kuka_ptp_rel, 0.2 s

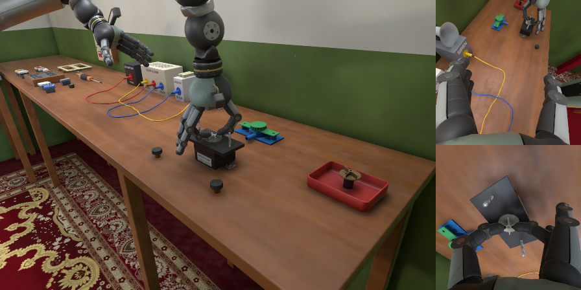R joints 112 22 -118 104 -66 14 7, 519 -97 57, 3 0 -100, -96 29 -3, 14, tips 0 -16 129, 23 86 142, 0 16 129, -23 78 145. L joints 20 81 -5 108 -69 37 147, 485 319 190, 24 -77 -59, -93 -37 10, 126, tips 0 76 145, 23 -74 147, 0 -74 147, -23 -74 147. Torso joints 614. Base. Camera 198 -604 335, 49 75 -44, 82 -56 -5

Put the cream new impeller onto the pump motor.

R: PTP_REL {A1 0.09, A2 0.08, A3 0.07, A4 0.20, A5 -0.06, A6 0.00, A7 0.11}
R: GRIP(0.6)
R: SET_thumb({thumb_x 0.0, thumb_y -9.3, thumb_z 5.3})
R: SET_middle({middle_x 0.0, middle_y 13.6, middle_z 6.0})
L: PTP_REL {A1 -0.21, A2 0.04, A3 0.14, A4 0.03, A5 0.09, A6 0.02, A7 0.00}
